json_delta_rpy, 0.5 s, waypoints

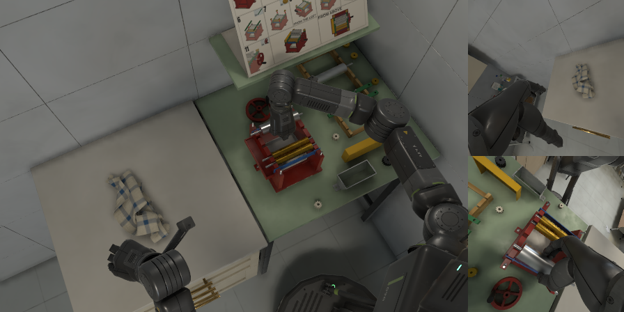R 512 -430 151, 39 -30 -87, -68 55 -49, 29, tips 15 26 124, 24 69 125, 7 69 126, -10 43 56, -22 41 51. L 596 152 387, 0 0 -100, -100 0 0, 96, tips 15 12 123, 21 -106 124, 4 -106 125, -13 -107 122, -28 -104 102. Base. Camera 310 200 1329, 22 -36 -91, -89 -45 -3

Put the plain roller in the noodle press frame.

{"right": {"position": {"x": 1.0, "y": 1.4, "z": -3.1}, "rotation": {"roll": 0.0, "pitch": -0.7, "yaw": 2.2}, "grip": 0.15, "thumb": {"thumb_x": 2.0, "thumb_y": 22.0, "thumb_z": -6.0}, "index": {"index_x": -1.4, "index_y": -10.5, "index_z": -2.9}, "middle": {"middle_x": -0.6, "middle_y": -13.2, "middle_z": -5.0}, "ring": {"ring_x": -0.6, "ring_y": -0.5, "ring_z": 0.5}, "little": {"little_x": 0.7, "little_y": -0.9, "little_z": 0.8}}, "left": {"position": {"x": -0.2, "y": 0.3, "z": 0.0}, "rotation": {"roll": -0.1, "pitch": -0.1, "yaw": 0.0}}}
